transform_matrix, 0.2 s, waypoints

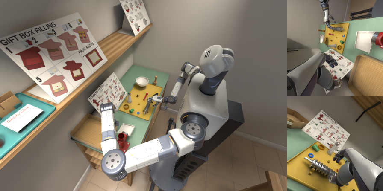R 381 -278 896, 46 0 -89, 89 -1 46, 48, tips 15 15 124, 23 78 125, 6 78 125, -10 40 66, -22 39 59. L 599 101 1089, 59 0 -81, 30 93 23, 44, tips 15 -17 124, 23 -76 126, 6 -77 125, -10 -40 66, -21 -39 59. Base. Camera 198 572 1891, 21 -67 -72, -93 -36 6
right matrix: 0.011 0.889 0.457 0.381 1.000 -0.012 -0.002 -0.278 0.004 0.457 -0.889 0.896; gripper: 0.048; thumb: 0.015 0.015 0.124; index: 0.023 0.078 0.125; middle: 0.006 0.078 0.125; ring: -0.010 0.040 0.066; little: -0.022 0.039 0.059
left matrix: -0.749 0.303 0.589 0.599 0.378 0.926 0.004 0.101 -0.544 0.226 -0.808 1.089; gripper: 0.044; thumb: 0.015 -0.017 0.124; index: 0.023 -0.076 0.126; middle: 0.006 -0.077 0.125; ring: -0.010 -0.040 0.066; little: -0.021 -0.039 0.059
base: 0.000 0.000 0.000

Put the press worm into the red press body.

right matrix: 0.012 0.889 0.457 0.389 1.000 -0.012 -0.002 -0.281 0.004 0.457 -0.890 0.881; middle: 0.006 0.079 0.125; ring: -0.010 0.041 0.066; little: -0.021 0.040 0.058
left gripper: 0.045; index: 0.023 -0.077 0.125; middle: 0.006 -0.078 0.125
